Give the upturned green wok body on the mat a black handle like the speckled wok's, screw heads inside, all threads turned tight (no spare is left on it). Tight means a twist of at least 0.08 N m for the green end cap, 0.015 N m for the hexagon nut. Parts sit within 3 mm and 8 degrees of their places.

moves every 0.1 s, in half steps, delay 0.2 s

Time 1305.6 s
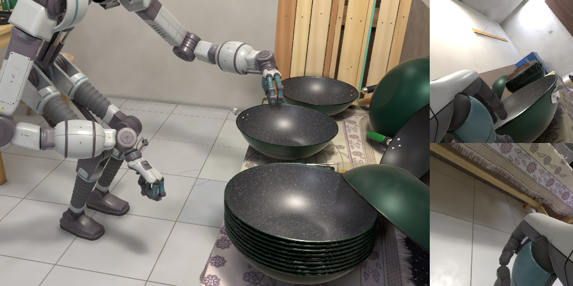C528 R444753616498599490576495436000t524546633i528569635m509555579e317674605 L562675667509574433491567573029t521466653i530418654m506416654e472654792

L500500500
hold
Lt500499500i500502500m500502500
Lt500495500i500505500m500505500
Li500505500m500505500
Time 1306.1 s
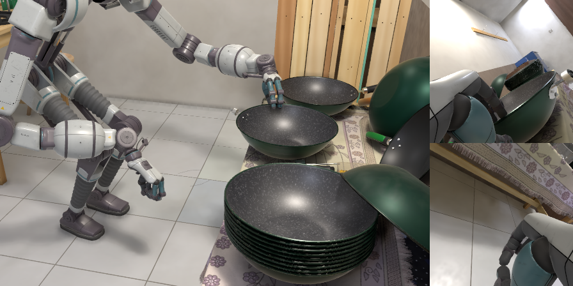C528 R444753616498599490576495436000t524546633i528569635m509555579e317674605 L562676666509574433490567573030t521467653i530417655m506417655e472655792

Lt500495500i500506500m500505500
Lt500496500i500506500m500505500
Lt500496500i500506500m500505500
Lt500496500i500506500m500506500
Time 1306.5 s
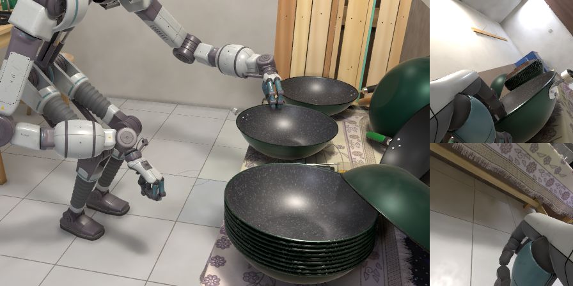C528 R444753616498599490576495436000t524546633i528569635m509555579e317674605 L562676666509574433490567573017t522461653i530424655m506423655e472655792

Lt500496500i500506500m500506500
Lt500496500i500506500m500506500
Lt500495500i500506500m500501500
Lt500495500i500501499m500500499
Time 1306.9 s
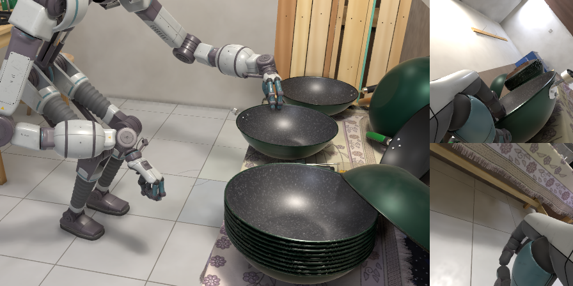C528 R444753616498599490576495436000t524546633i528569635m509555579e317674605 L562676666509574433491567573005t522456653i530431655m506430655e472655792

Lt500495500
Lt500495500
Lt500496498i500506498m500503499
Lt501489496i499512497m500506498
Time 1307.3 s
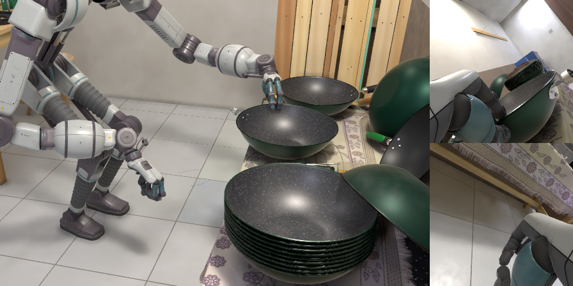C528 R444753616498599490576495436000t524546633i528569635m509555579e317674605 L562676666509574433490567573001t522451654i530430655m506429655e472655792

Lt502481492i499518494m501509496
Lt502479491i499518493
Rt501505498i500497499m500501499 L498500502m501508496
L493500504500496500500m500508497
L486500503500492500500
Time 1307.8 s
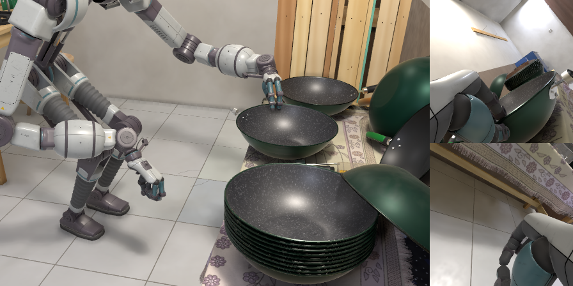C528 R444753616498599490576495436000t524546633i527569635m509555579e317674605 L562676666509574433490567573000t522450652i531433655m506431654e472655792

L476500505500488500500
L468500504500484500500
L460502504498480500500
L456502505498476500500
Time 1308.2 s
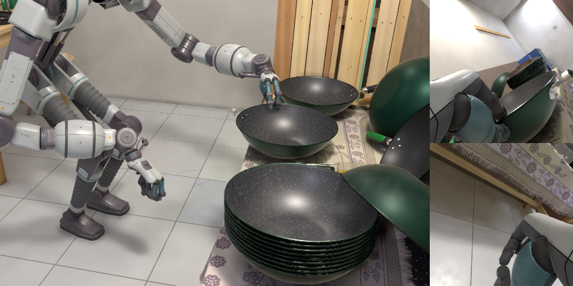C528 R444753616498599490576495436000t524547633i527570635m509556578e317674605 L558676666515574435484567573000t522450652i531433655m506432654e467654798

L454502503500474500500e480460563
L453500501500474500500e497444566
L459500500500480500500e487470539
L467498496498486500500e467512509
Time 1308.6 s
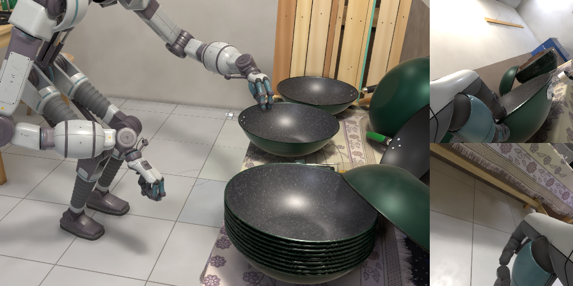C528 R444753616498599490576495436000t524547633i527570635m509556578e317674605 L549677667527575439470567568000t522450652i531433655m506432654e463647810

L470496492498490498500e446548484
L470498494498488498500e424572468
Ri501495498 L466498493498482500500e397592445
L462498491500478500500t502480492i498519492m501504497e381596426
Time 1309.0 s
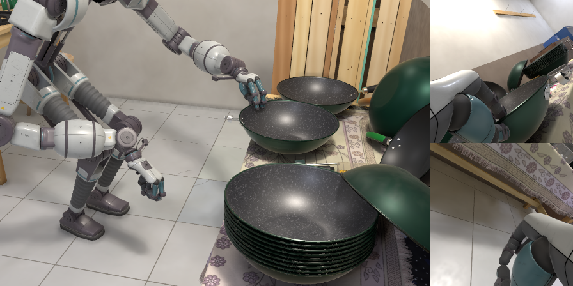C528 R444753616498599490576495436000t524547633i527570635m509556578e317674605 L544677666534574442464567564000t522450652i531432655m506433654e451656807

L460498492500474500500e374590413
L459498490500472500500e372582401
L462498483500472498500e376572390
L465496478500472498500e387558386
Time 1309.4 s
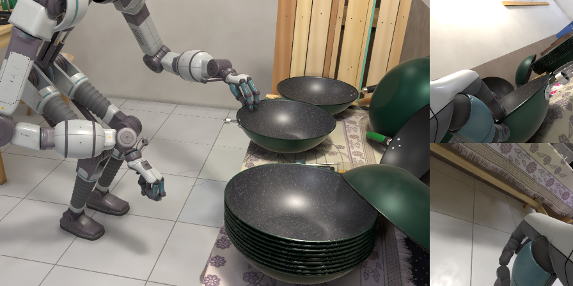C528 R444753616498599490576495436000t524546633i527569636m509556578e317674605 L536677665543574449452567557000t522450652i529432655m506432653e425675790

L470496473500474500500
L474498473500476500500e410532387
L479498476500480498500e431518412
L484498481500486498500e451510436
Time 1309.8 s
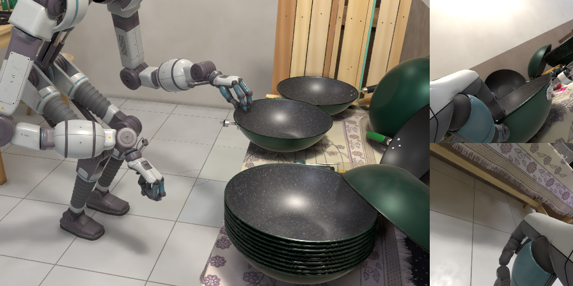C528 R444753616498599490576495436000t524546633i527569636m509556578e317674605 L531677661551574457443567548000t521450652i529433655m506432653e404685766

L489496486500492500500e472506461
L494496491500494500500e488502482
Le497500496
hold
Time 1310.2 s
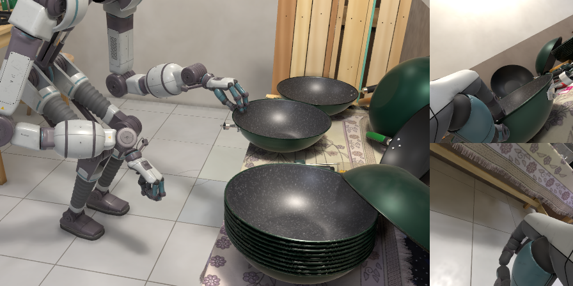C528 R444753616498599490576495436000t524546633i527569636m509556578e317674605 L528677657555574462439567542000t521450652i529433655m506432654e397687757

hold
Lt502489496i500510496m500503499
Lt500499500i500501500m500501500
Lt500501500i500499500m500499500
hold
L500500500i500499500m500498500
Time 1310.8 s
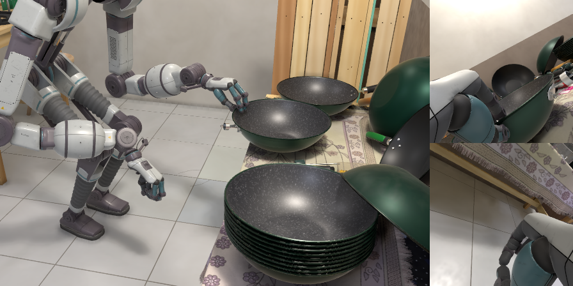C528 R444753616498599490576495436000t524546633i527569636m509556578e317674605 L528676657556574462439567542001t521453653i529432655m506431654e397687757

Lt500500499i500499500m500498500
Lt500503500i500495500m500495500
Lt500509499i500490499m500492500
Lt500513500i500488499m500489500
Lt500513501i500487500m500488501
Lt500509501
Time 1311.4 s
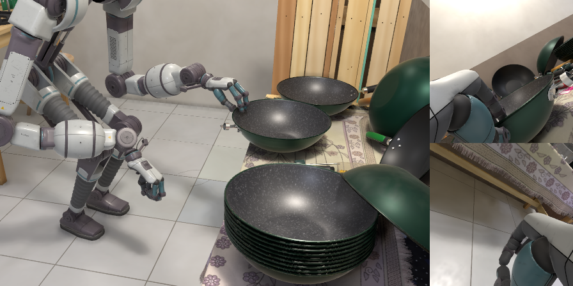C528 R444753616498599490576495436000t524546633i527569636m509556578e317674605 L528676657556574462439567542017t521461652i529423654m506423654e397687757

hold
hold
hold
hold
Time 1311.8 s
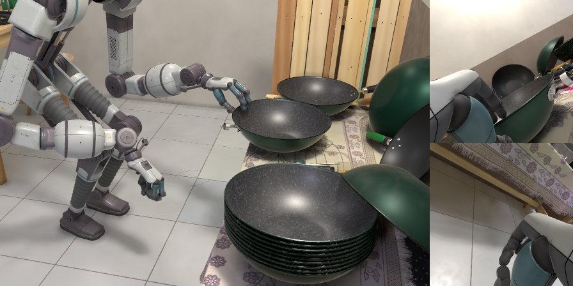C528 R444753616498599490576495436000t524546633i527569636m509556578e317674605 L528676657556574462439567542034t521469653i530415655m506414655e397687757

Li501500500
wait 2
L495492503
L485472509e507496527
L478458515e515494546
L477454517e520492549
L478452513e520492539
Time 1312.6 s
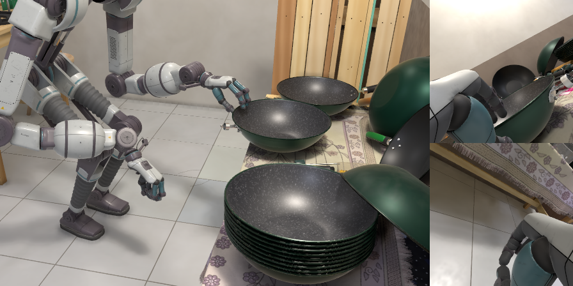C528 R444753616498599490576495436000t524546633i527569636m509556578e317674605 L526672658556574462439567541035t521469653i530415655m506414655e398686762

L485450509e520496520
L491448506e521500504
L495446503e524502497
L495444503e527504495
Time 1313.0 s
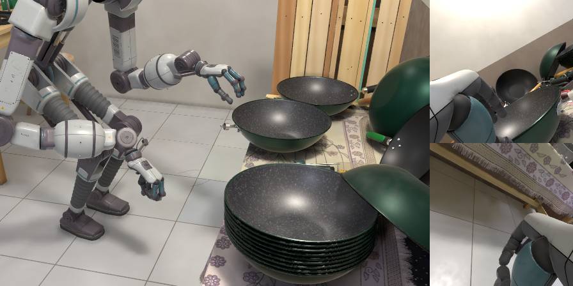C528 R444753616498599490576495436000t524546633i527569636m509556578e317674605 L522660661556574462439567541035t521470653i530415655m506414655e402685767

L495446503e529504492
L496456503e525502491
Le513500495
L500496500
